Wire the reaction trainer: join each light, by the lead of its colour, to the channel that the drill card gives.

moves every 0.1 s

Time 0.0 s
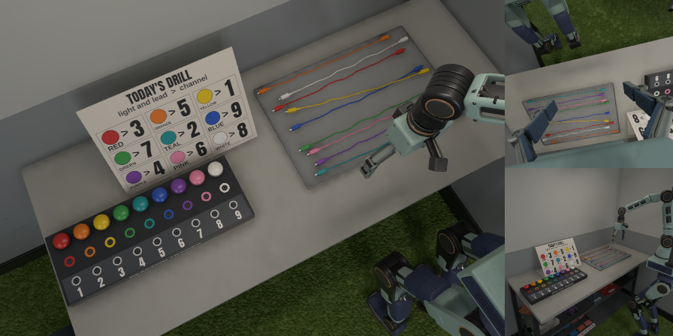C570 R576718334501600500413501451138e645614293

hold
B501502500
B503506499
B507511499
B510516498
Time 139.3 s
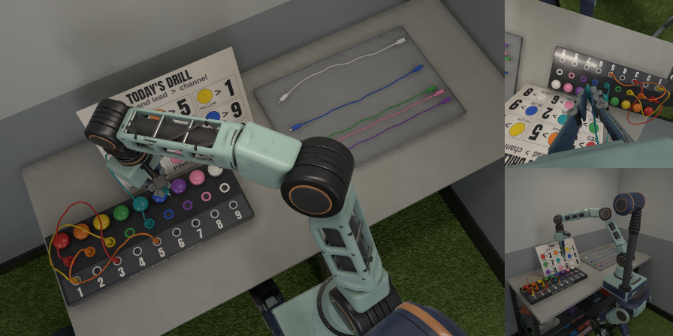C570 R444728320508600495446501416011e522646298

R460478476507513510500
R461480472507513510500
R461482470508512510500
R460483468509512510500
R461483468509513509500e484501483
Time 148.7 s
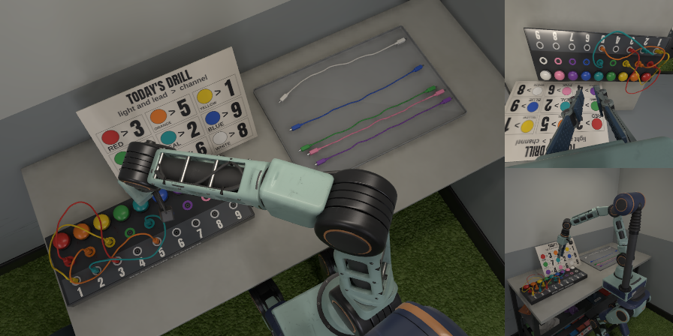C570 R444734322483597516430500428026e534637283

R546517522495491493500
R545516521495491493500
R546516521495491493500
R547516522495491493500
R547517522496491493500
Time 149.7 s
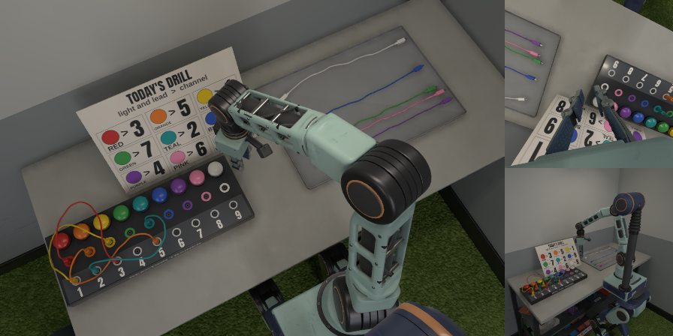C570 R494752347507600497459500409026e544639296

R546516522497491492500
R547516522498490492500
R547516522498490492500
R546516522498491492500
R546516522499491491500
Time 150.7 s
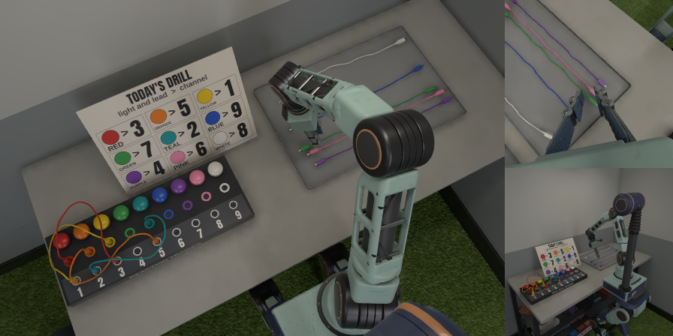C570 R545770372538592497494499400026e552650314

R547512523501491491500
R546509524501491490500
R546505524501491488500
R546502526502491488500
R546500527502491488500e504510511
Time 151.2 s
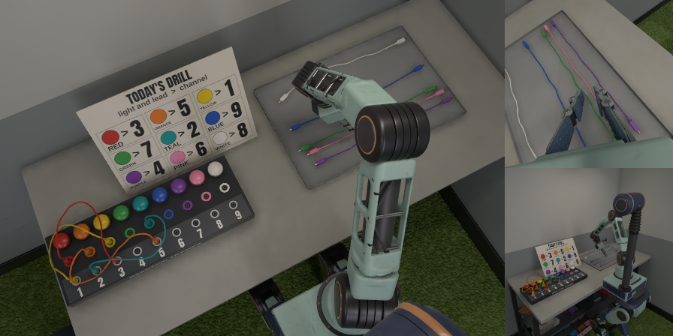C570 R571774386555583505511500401026e554656321

R546500526503491487500e504510511
R546500526503491487500
R547500526503491487500
R546501527504491488500
R546500527505491488500
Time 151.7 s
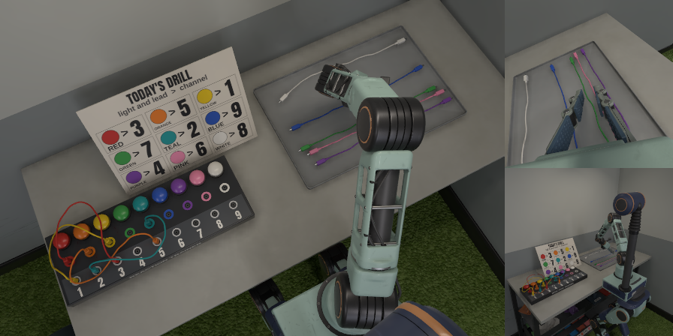C570 R597774401571568519527499404026e556662328

R545500526505491488500
R543502525505491489500e506516512
R533503520504493492500
R516501510502496496500
hold
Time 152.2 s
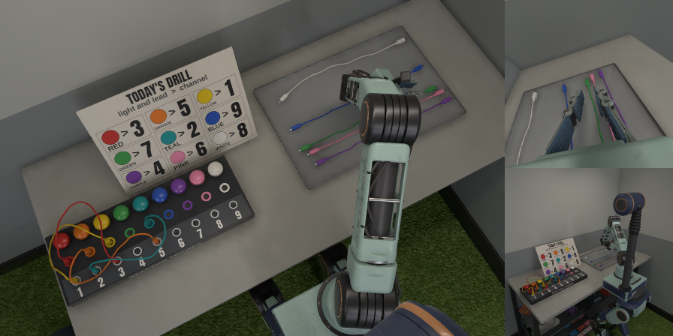C570 R616775412577555532539499408026e558669333

hold
hold
R511506506502499498500
R521511511502497496500
R518513510501497497500
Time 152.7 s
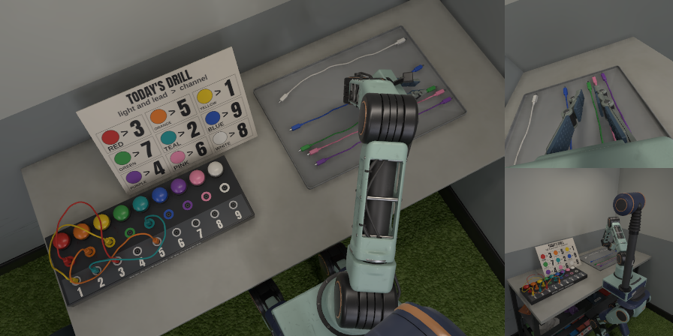C570 R620778415578552535541500409026e559673336

R508509504
R502505501
hold
hold
hold
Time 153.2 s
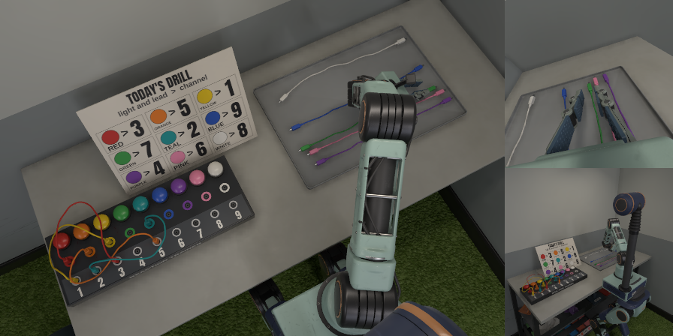C570 R622780416578551537542500409026e559675337

R506503503
R514507507500499499500
R522511510500498499500
R525513511500498500500
R519513508
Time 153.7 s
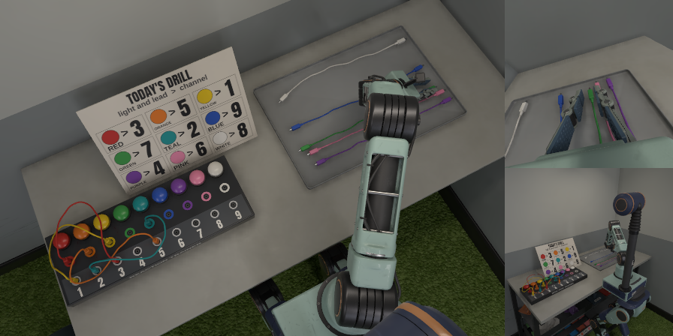C570 R632785421578550538544500410026e563681340

R511512504501499500500
R504509502501499500500
R502506501
R501504500
hold
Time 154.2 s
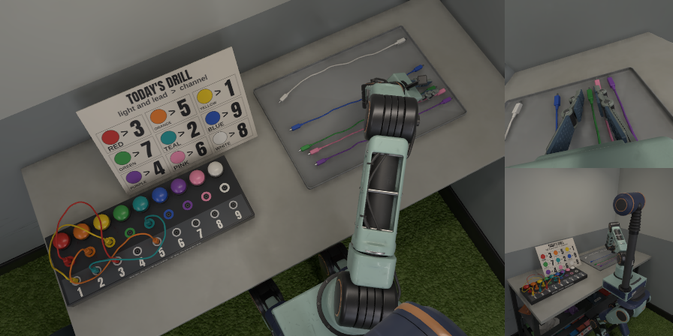C570 R633789422577550539545500411026e565685342

hold
R500501500500500500474
hold
hold
hold
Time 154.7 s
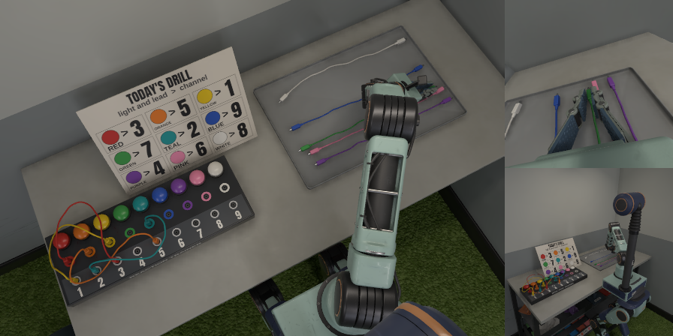C570 R634789422578550539545500411011e565685342

hold
hold
hold
hold
R500497500
R499492499500500501500e504492496
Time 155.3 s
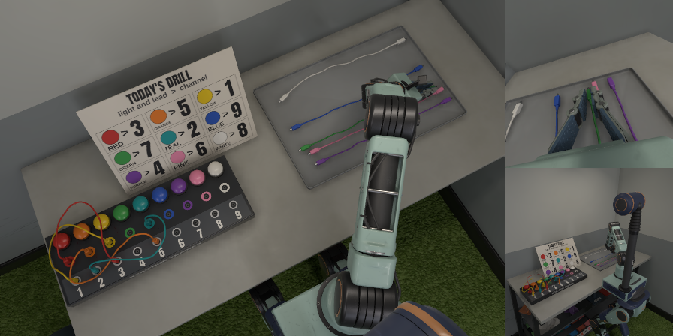C570 R633788421577550539545500411011e565685342

R493485497499499502500
R486479496498498504500
R474476492497498507500
R465475489495498509500
R458474486494497510500
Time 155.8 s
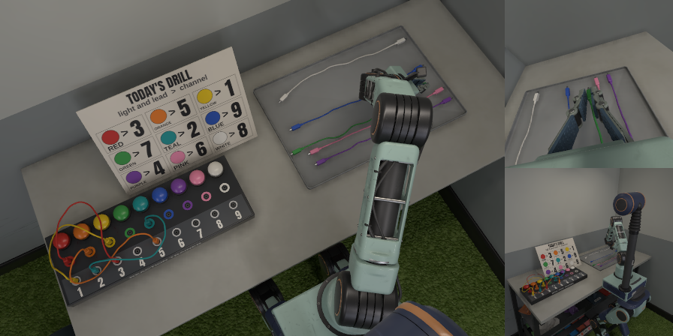C570 R621776417569561539548501412011e564670333

R454476485493496512500
R452478484493497512500
R452480485493498512500e504475474
R451483485492499512500
R450484484492499513500
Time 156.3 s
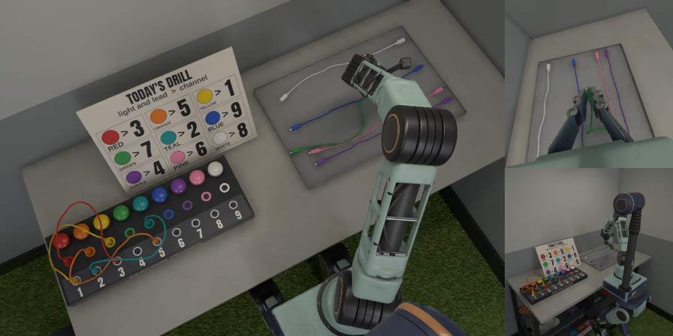C570 R595765408552579532552500415011e564654319

R448485484492499513500
R449485483492500512500
R449486484492501512500
R449486484492500513500
R449485484492500513500
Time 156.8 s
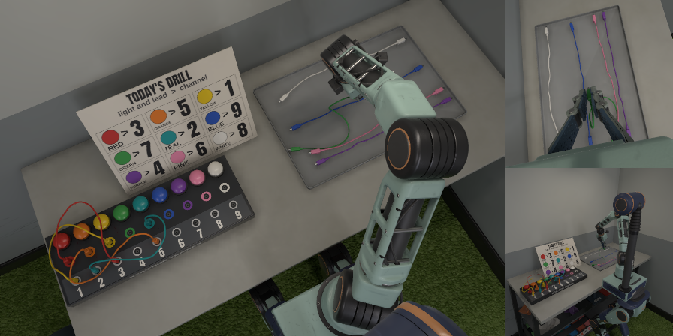C570 R566757398533592521553500415011e563647311

R449485484493500512500
R449488483493500512500
R450490480492500512500
R453496476493500512500e502498497
R455502473494500511500
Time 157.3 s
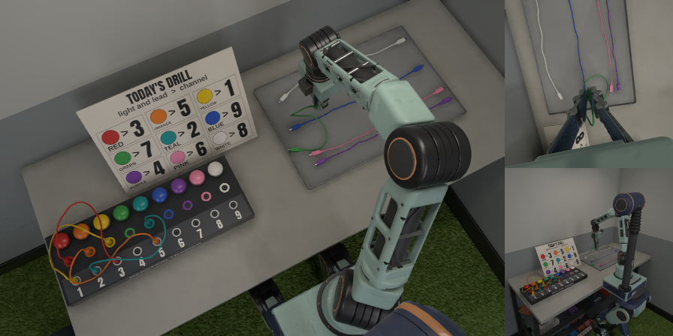C570 R540752386513599508553500415011e562645307

R457507469494499509500
R458510466494499508500
R459512465494499509500
R459512465495499509500
R459512465495500508500
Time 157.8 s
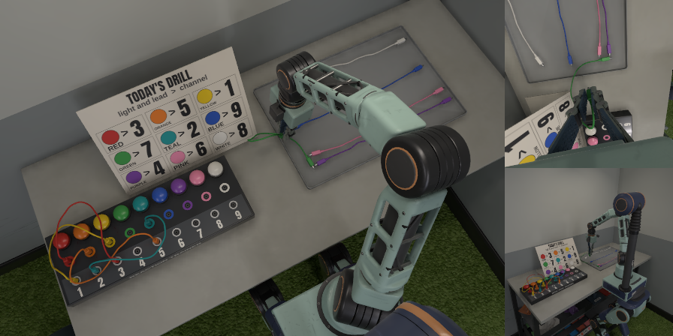C570 R517758367497600499554500416011e560643304

R458512465495500508500
R459512465494499509500
R460512465494499509500
R459512465494499509500
R459511465495499508500
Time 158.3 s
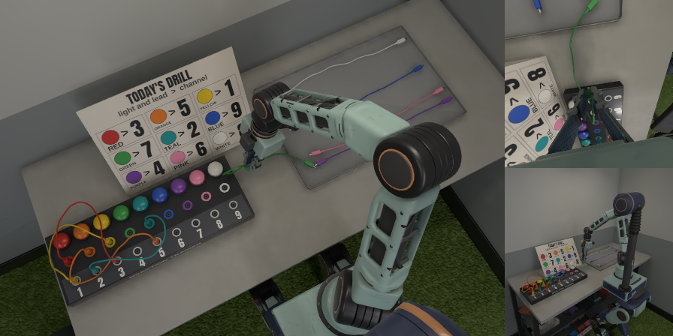C570 R495764347483598488555500417011e557643304

R459510465495499508500
R459509465495499509500
R460506464494499509500
R461502464494499510500
R462499464494498510500
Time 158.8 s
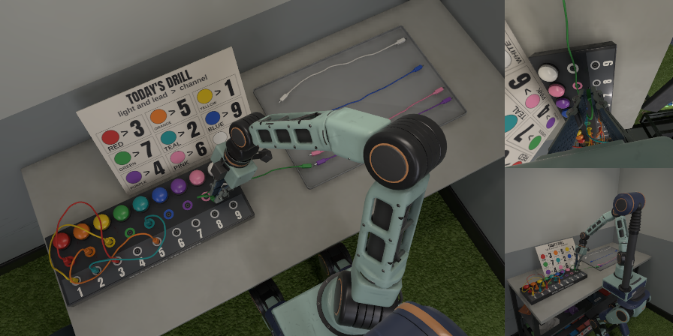C570 R474768326468592478557500418011e555646309

R465498466494498510500
R472502473494499508500
R481506482496499506500
R490508490
R496507496
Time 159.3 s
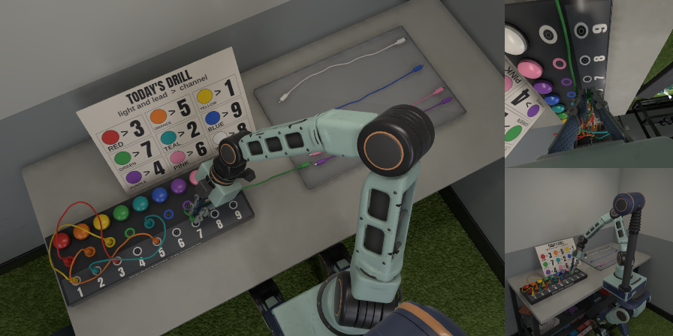C570 R463770315460587471559500419011e554650315

R499504499
hold
hold
R501506501
R502512502
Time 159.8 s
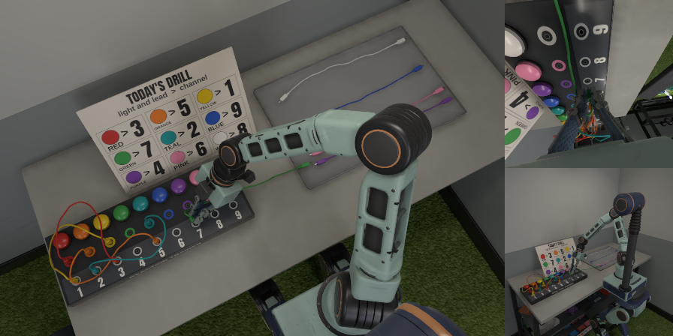C570 R463773315460587471559500419011e553651316

R501515501
R501515501
R501515500500500500500
R500513501
R500513501
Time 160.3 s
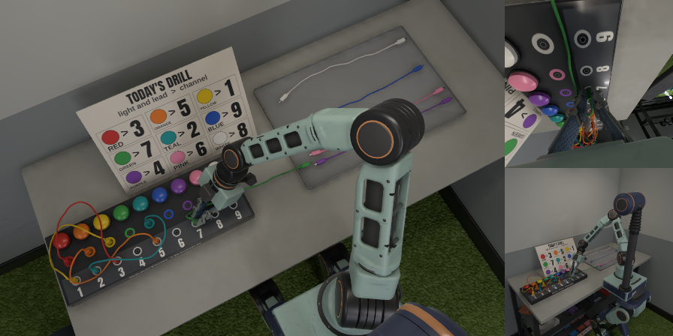C570 R463779315459586470559500419011e552656322

R500512501
hold
R499510500
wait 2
R499505500
R500501500
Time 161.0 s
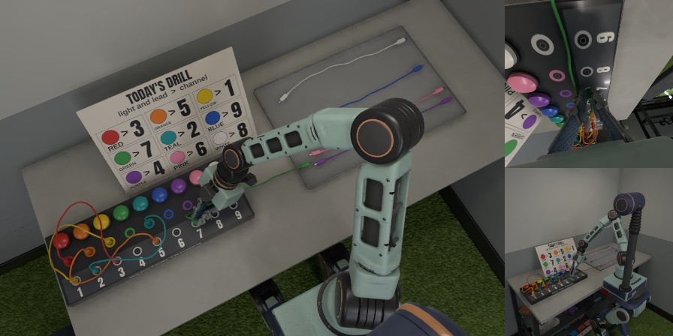C570 R463779315459586470559500419011e553656322

R500500500
hold
hold
R500500500500500500515
hold
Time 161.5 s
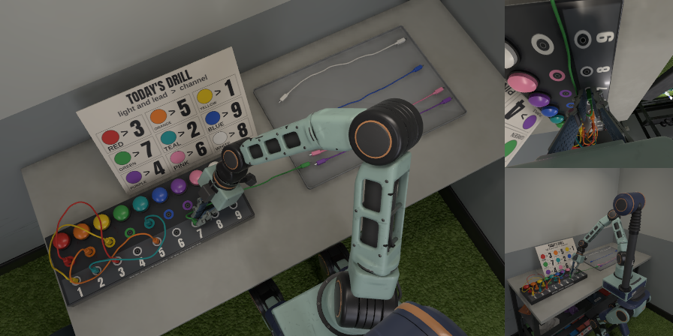C570 R463779315459586470559500419016e552656321

hold
hold
R500498501
R502495502
R504488503
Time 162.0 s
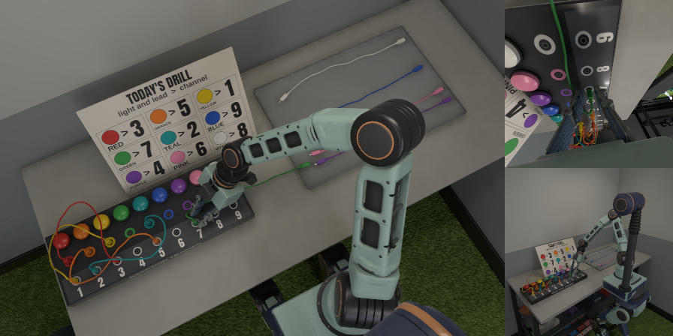C570 R464777316459586470559500419026e553655321

R507481505
R508476505501500499503
R507473505502501497500
R504474503504501494500
R501477501506501490500
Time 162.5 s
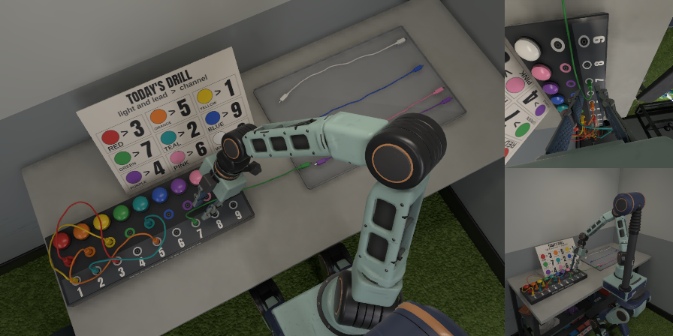C570 R467764318465590476558500418029e555646309

R499481499507502487500
R497482498508503486500
R501486500509503486500
R508492505510502485500
R517499512509502485500
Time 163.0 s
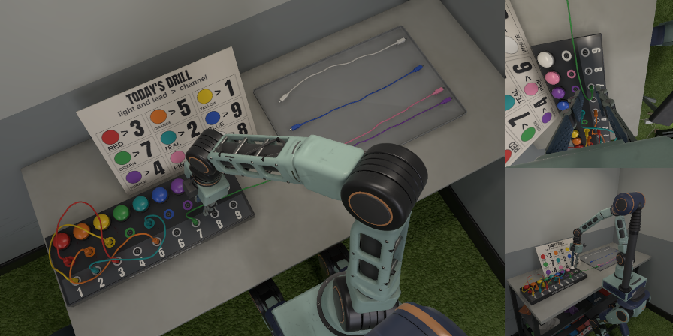C570 R469756320490599494554500416029e543638293

R524506519509503485500
R531512523509503485500
R533514524509502484500
R535515524509502484500
R535515524509503484500
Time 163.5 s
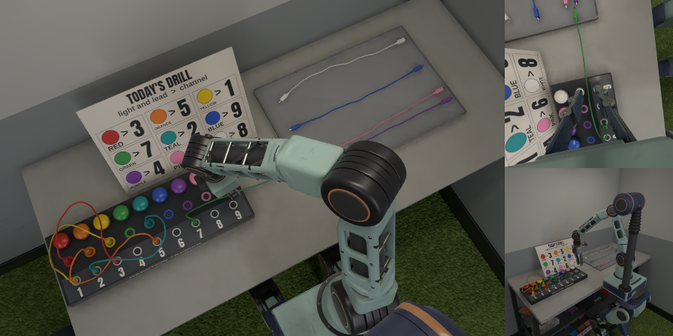C570 R486763333519598511549500413029e537640294

R535514523509503484500
R534513522508502484500
R533512519508502484500
R532509516508502484500e485512514
R531508513508502483500e484513514
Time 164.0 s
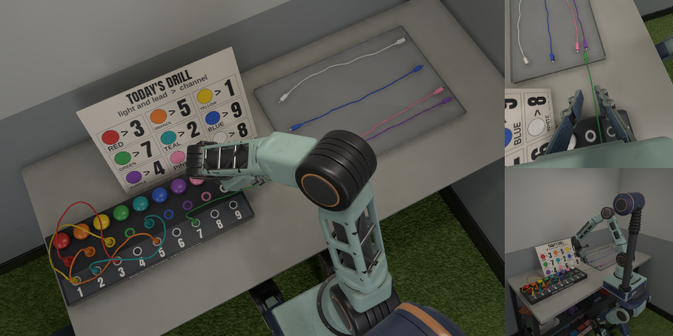C570 R504768344547585524545500411029e529645301

R531507512508502484500e482514513
R531508512508501484500
R530509511507501485500
R526512510506501486500
R521514508504501490500
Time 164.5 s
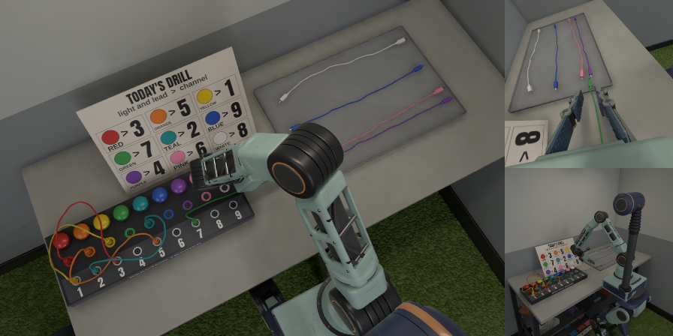C570 R520773351568565533543500410029e519654308

R515515505503501494500
R509512503502500497500
R504508501
R502503500500500500500
R500501500
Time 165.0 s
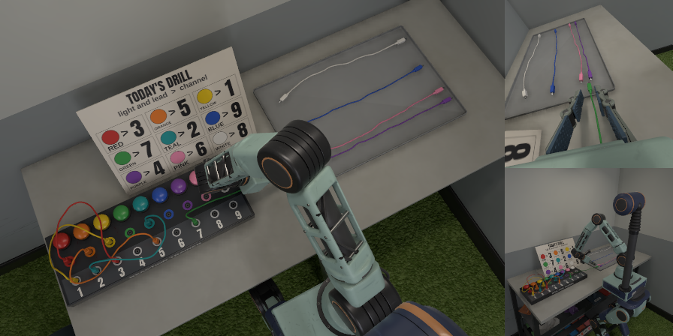C570 R523778352571562534543501410029e515659312

hold
R500500500
R504503501
R509508504500501500500
R515513508500502500500
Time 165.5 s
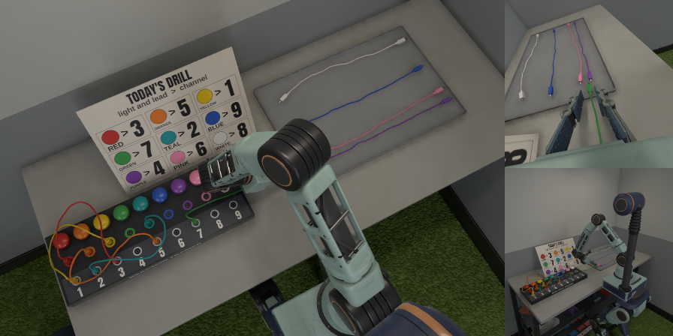C570 R526780353571562533542500409029e515660313

R519518511500502500500
R518519510500502500500
R512517506
R506512502
R502509501
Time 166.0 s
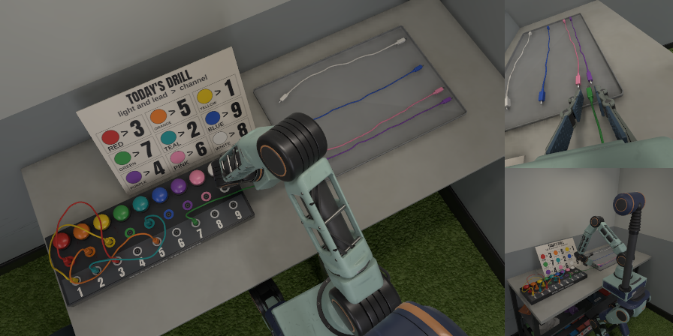C570 R533789357572562531539500408029e515665319

R500505500
R500502500
R500502500500500501471
hold
hold
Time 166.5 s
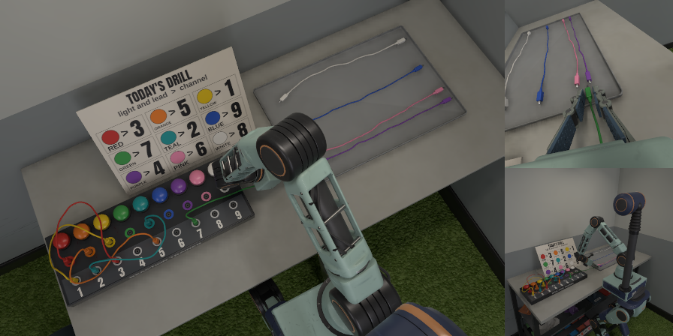C570 R533789357572562531539500408014e515666319

R499502502
hold
hold
hold
hold
R499498501
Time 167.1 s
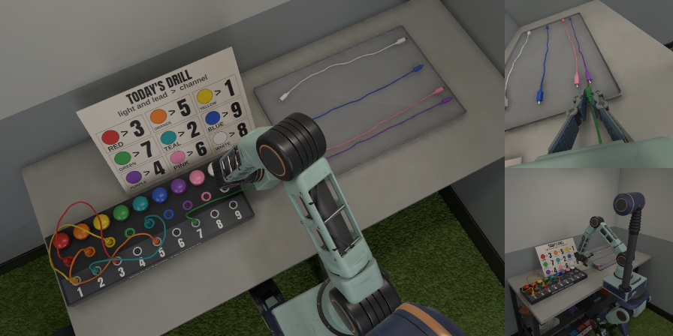C570 R533789357572562531539500408011e515666319

R498493501
R495485499499500501500
R491477496499501503500
R482472492498502506500
R473469489496502509500
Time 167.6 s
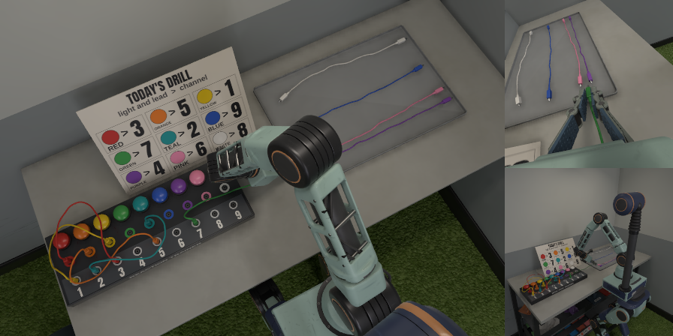C570 R527778354568568529538501408011e519658314

R466468487495502512500
R462469485494503514500e521477480
R459469484494503514500e520481481
R459469484495503514500
R459468483495503515500
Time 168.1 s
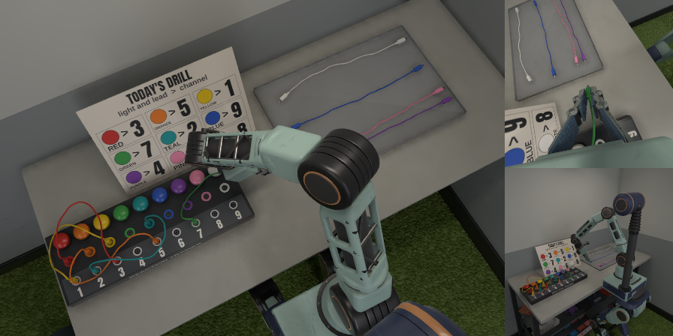C570 R505761345549585518534501406011e530645302

R458468483495503515500
R459469484494503515500
R458469485494503515500
R458469484495503515500
R458470484495502516500
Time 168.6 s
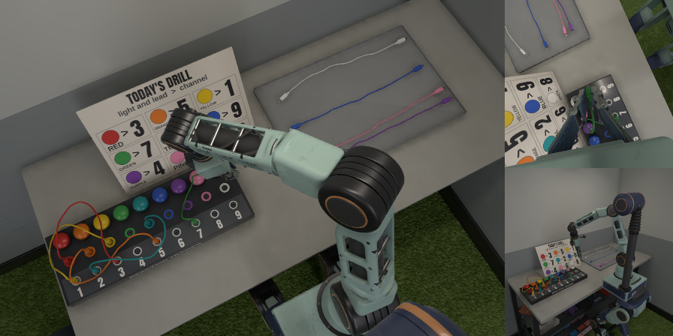C570 R483744336523597507528500404011e536639292

R458470484495502517500
R458470484495501517500
R456470484495501518500
R456470484495501518500
R457470484495501518500
